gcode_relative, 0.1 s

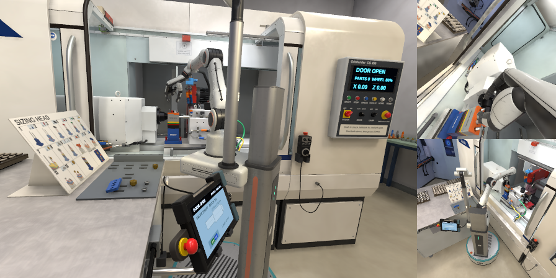R 634 -300 1249, 14 -9 -99, 81 58 6, 23, tips 21 35 176, 22 97 178, 9 62 105, -14 57 94, -31 56 84. Base. Camera -393 911 1273, 49 -85 -20, -86 -51 4

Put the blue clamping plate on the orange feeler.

G91 G1 X-13.5 Y23.0 Z-0.7 A0.2 B0.2 C-2.0 S45.6
M100 (thumb) 0.0 -5.2 0.0
M100 (index) 0.3 5.4 0.0
